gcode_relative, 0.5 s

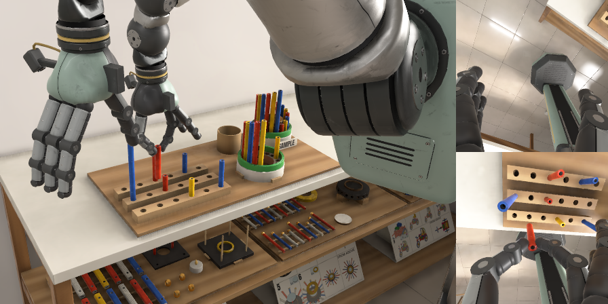R 520 -6 176, -1 -7 -100, -24 -97 7, 7, tips 0 -13 144, 23 88 140, 0 11 146, -23 89 140. L 388 292 323, 0 0 -100, 0 -100 0, 126, tips 0 76 145, 23 -74 147, 0 -74 147, -23 -74 147. Base. Camera -41 701 633, 43 -78 -46, -86 -51 5

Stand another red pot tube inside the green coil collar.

T1 G91 G1 X-42.9 Y-103.0 Z40.3 A0.0 B0.2 C-7.1 S0.0
T1 M100 (index) 0.0 -4.3 1.8
T1 M100 (ring) 0.0 -2.6 1.8
T2 G91 G1 X0.0 Y-0.3 Z0.1
